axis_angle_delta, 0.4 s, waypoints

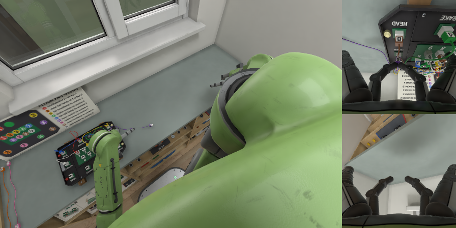R 323 -621 147, 44 -24 -87, 48 88 0, 126, tips 18 -98 131, 18 104 128, -18 21 146, -18 -22 147. L 455 54 56, 49 0 -87, 1 100 0, 126, tips 18 98 131, 18 -104 128, -18 -10 146, -18 5 145. Base. Camera 84 -41 732, 39 -29 -87, -60 -80 0

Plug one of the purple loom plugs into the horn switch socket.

right position: 0.0 0.0 0.0; thumb: 0.0 0.0 0.0; index: 0.0 0.0 0.0; middle: 0.0 0.0 0.1; ring: 0.0 0.0 0.0
left position: 0.0 -0.1 0.0; rotation: -0.44 0.80 -0.41 0.1; thumb: 0.0 0.0 0.0; middle: 0.0 1.2 -0.1; ring: 0.0 0.2 0.1
base: 0.0 0.0 0.0
